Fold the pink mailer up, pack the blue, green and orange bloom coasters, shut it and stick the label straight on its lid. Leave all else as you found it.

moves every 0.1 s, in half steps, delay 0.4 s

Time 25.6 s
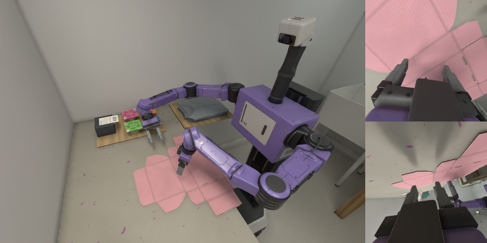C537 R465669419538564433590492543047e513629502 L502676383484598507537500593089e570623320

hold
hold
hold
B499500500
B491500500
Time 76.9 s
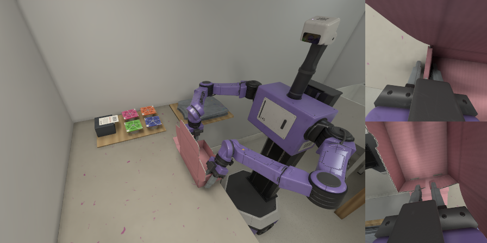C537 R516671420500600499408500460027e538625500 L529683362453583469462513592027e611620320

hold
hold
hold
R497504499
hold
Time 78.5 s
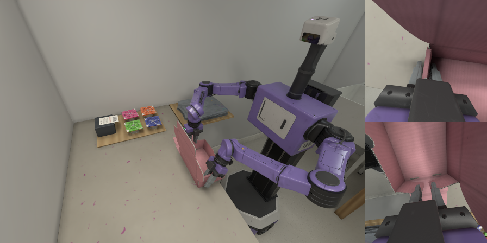C537 R515671420500600499408500460027e538625500 L528683362453582468461513591024e611619321

hold
L498510496496498502497
L498510496496500502497
L496510497496500502497
hold
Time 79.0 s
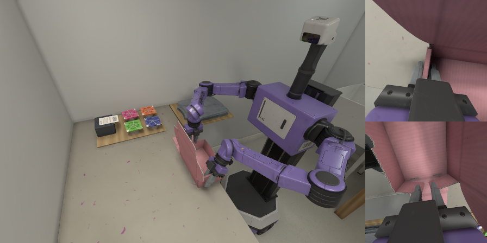C537 R515671420500600499408500460027e538625500 L528683362453582468461514591020e611619321

L496510497496500502497
hold
L498510496496498502497
hold
L498510496496498502497
hold
L496510497496500500497
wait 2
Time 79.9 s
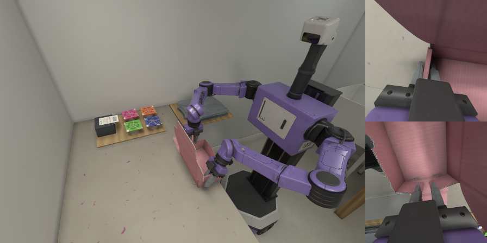C537 R515671420500600499408500460027e538625500 L528682362453582468461513591018e611619321

hold
L498520496
L499528494
L499534494
L499536494
R496504497502500499500 L499536494
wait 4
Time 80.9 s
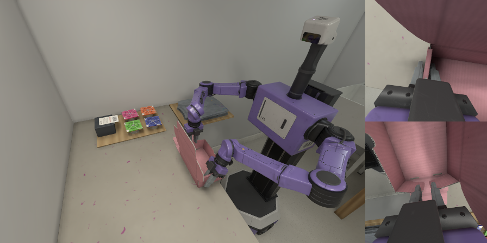C537 R515671420500600499408499460027e538625500 L528683362453582468461513591019e611619321

hold
hold
hold
hold
hold
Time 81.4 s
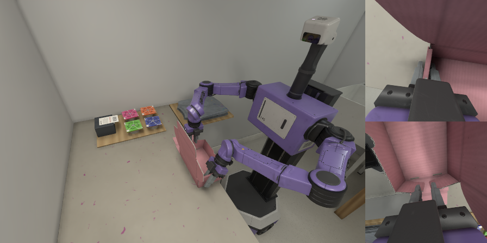C537 R515671420500600500408500460027e538625500 L528683362453582468461513591018e611619321

hold
hold
L499532494494500501509
hold
L498532492495500503500e500520500
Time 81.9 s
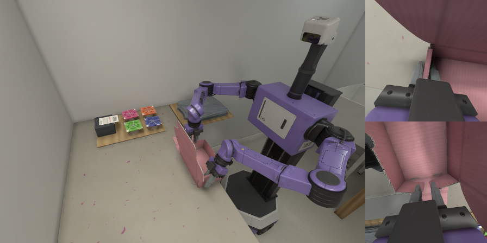C537 R515671420500600500408500460027e538625500 L528683362453582468461513591018e611619321

L497530493494500505500
L496530491493498508500
L494528492492500511500
hold
hold
hold
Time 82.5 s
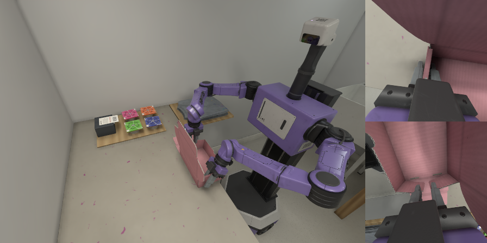C537 R515671420500600500408500460027e538625500 L528683362453582468461513591019e611620321

hold
hold
L497530493
L497532493
L497536493
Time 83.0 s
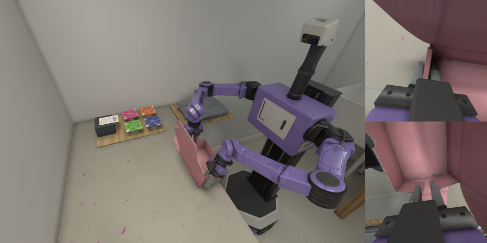C537 R515671420500600500408500460027e538625500 L528683362451581467461513591019e611620321

hold
L497538493
hold
hold
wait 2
L497534493494498505504
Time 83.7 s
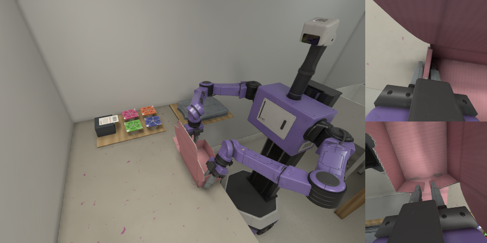C537 R515671420500600500408500460027e538625500 L528683362451581467461513591019e611620321

L497532493
hold
L497532493492500506504
hold
hold
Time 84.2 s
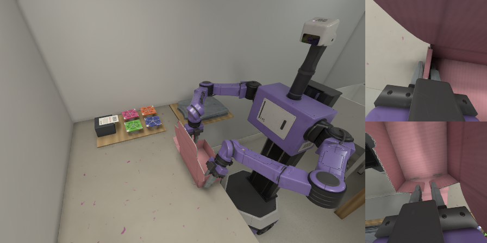C537 R515671420500600500408500460027e538625500 L528683362451581468460512591018e611620321

hold
L497532493489502505490
L497532493489502505512
hold
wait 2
L496530495
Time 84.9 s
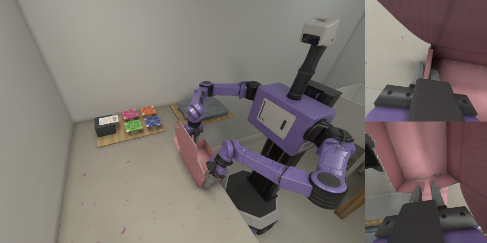C537 R515671420500600500408500460027e538625500 L528683362451581469459510591017e611620320

L496514497
L495500498
L496496500
hold
hold
hold
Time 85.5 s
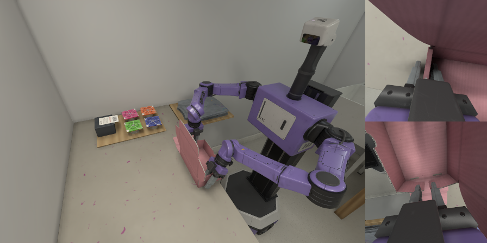C537 R515671420500600500408500460027e538625500 L528683362451581467460514591030e611620321

hold
R499476503e501500502 L512468507516496477500e504484498
R497454508499506498500e501476506 L526432518535496452504e505466497
R500444518493524490500 L534402530548494438500
R506454531487548482500 L534404544552496436504
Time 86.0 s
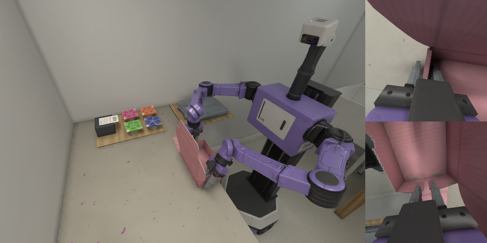C537 R515671420500600500408500460027e538625500 L528682362450579465460515591030e611619321

R512476543477578471500e516494572 L517430563542498445500
R514492553470600461491 L496460581532498456515e446480559
R516500557467616454500 L479500592519500469500e435502573
R517504560466622452493 L476530589510500480523e440518570
R523506558466622452500 L479564568506500488500e455536554
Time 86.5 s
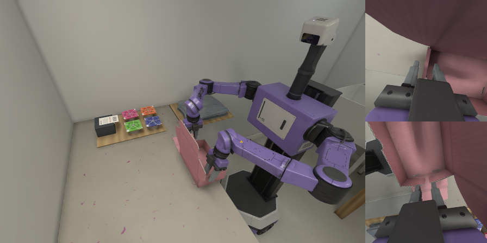C537 R515663422504600497404503471027e538621503 L533669365476596484461506592038e610612322

R528514555467620454496 L486584544e471544536
R541532549468614455500 L493592523e483550519
R554550543469610457495 L496582511
R565572535470600461500 L498564505
R570588527475592465500 L500548500
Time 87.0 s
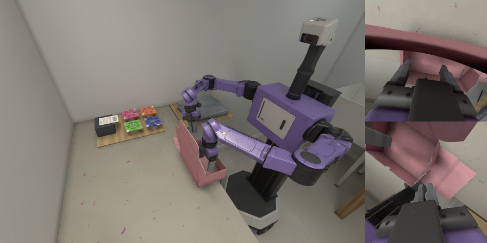C537 R518662434518591464417534544011e548624527 L530669383500600499461501592076e599612335

R561598513478578473500 L502536499
R545602501484564481500 L501528497
R523602487490548489500 L501524497
R500602478495538494500
R481588469499534498500
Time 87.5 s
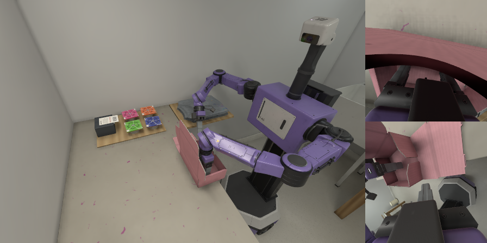C537 R529673442502576436483564575000e570622550 L528685386501600499461501592076e596620338

R463570469500534500500
R447546468500538500500
R439528469500538500500
R450514477501528502500
R470504488501516502500
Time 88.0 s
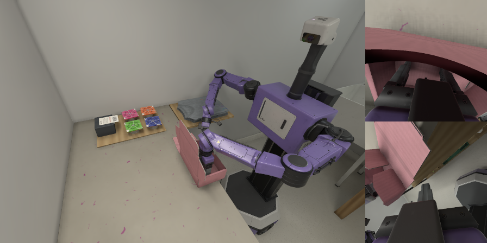C537 R534694440483572432518570570000e571625550 L528686386499600500461500592075e596620338

hold
hold
hold
hold
hold
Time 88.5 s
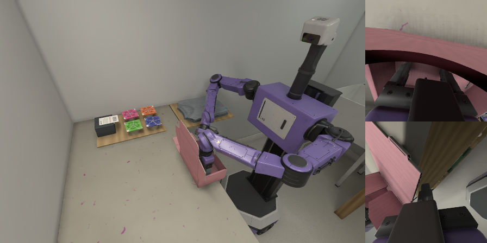C537 R525700435469572438533570564000e564631544 L528686386500600500461500592075e596620338

R489470514498490501500
R481438529496482502500
R470414543495470503500
R461410545495464503500
R455408535492456502500
R454404515492448502500
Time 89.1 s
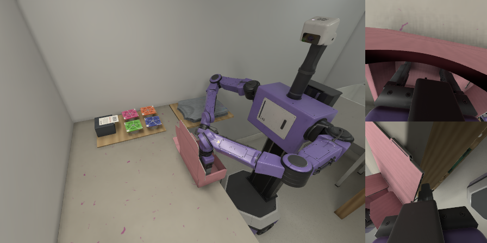C537 R525700435469572438532570564000e564631545 L528686386500600500461500592075e596620338

R458400491491440500500
R463400469491438500500e449510462
R477426469493454499500
R488458479
R494486492497492499500
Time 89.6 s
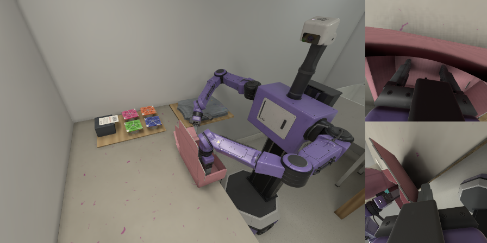C537 R518681444485569429514573567000e571623550 L528686386499600500460500592075e596620338

hold
hold
R496502497
R491500486499492498500
R480494467497474499500
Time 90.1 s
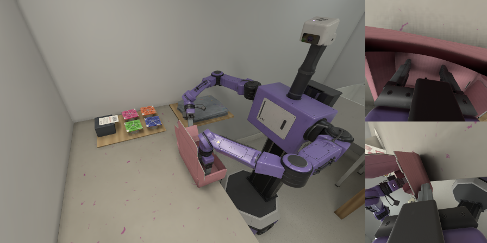C537 R514667440507566425494575565000e564624545 L528686386500600500460500592075e596620338

R469490448493458499518
R465488435492450497500
R471488430492456497540
R486490427495472498524
R501500427497490499516e468516447
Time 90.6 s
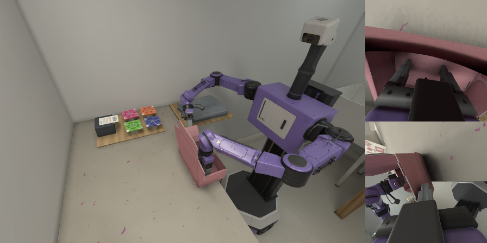C537 R512666438513565425489576564000e561625543 L528686386499600500460500592075e596620338

R515510429497498499500
R518520436505502502500
R515526448526502512500
R511530462552502526496
R503532474573502547500e467440440
